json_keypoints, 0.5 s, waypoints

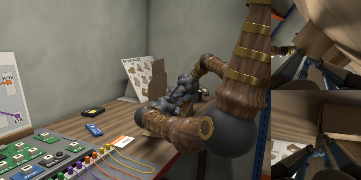R 769 -238 59, 53 25 -81, 8 94 34, 0, tips 0 30 152, 34 7 190, -1 39 190, -32 4 190. L 642 -70 68, 39 -91 -17, -6 16 -99, 0, tips 0 -28 160, 31 -6 189, -1 -37 190, -32 -6 190. Base. Camera -67 725 401, 75 -62 -22, -63 -78 1
{"right": {"points": [704.7, -268.1, 156.1, 767.8, -247.7, 55.6, 769.4, -229.0, 62.4], "thumb": [0.0, 30.4, 152.0], "index": [34.0, 6.6, 189.9], "middle": [-1.3, 39.4, 190.4], "ring": [-32.3, 3.5, 189.6]}, "left": {"points": [595.8, 39.0, 88.8, 641.7, -68.1, 58.4, 642.8, -71.4, 78.1], "thumb": [0.0, -28.1, 160.2], "index": [31.2, -6.1, 189.3], "middle": [-0.9, -36.7, 190.3], "ring": [-32.1, -5.9, 189.9]}, "base": [0.0, 0.0, 0.000]}

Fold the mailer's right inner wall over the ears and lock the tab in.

{"right": {"points": [706.4, -275.5, 153.3, 774.8, -257.0, 55.9, 775.7, -238.1, 62.2], "thumb": [0.0, 25.8, 160.1], "index": [28.9, 3.2, 189.2], "middle": [-1.3, 37.8, 190.3], "ring": [-32.1, 3.6, 189.5]}, "left": {"points": [594.0, 39.0, 75.6, 640.4, -68.6, 47.8, 641.4, -71.4, 67.5], "thumb": [0.0, -30.6, 157.9], "index": [36.2, 7.1, 190.3], "middle": [-0.9, -34.4, 190.0], "ring": [-40.5, 12.4, 190.5]}, "base": [0.0, -0.1, 0.000]}
